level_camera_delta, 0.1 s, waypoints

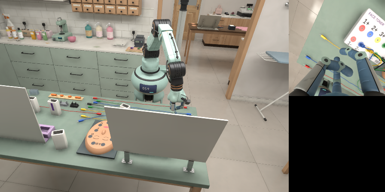R 199 598 768, 13 99 -8, -99 14 5, 26, tips 0 28 102, 15 8 146, -15 9 146. Base. Camera 755, 2 54 84, 100 -4 0

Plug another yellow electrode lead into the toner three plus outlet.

R520540510501505472501t500500500i500500500m499500499 B501500500
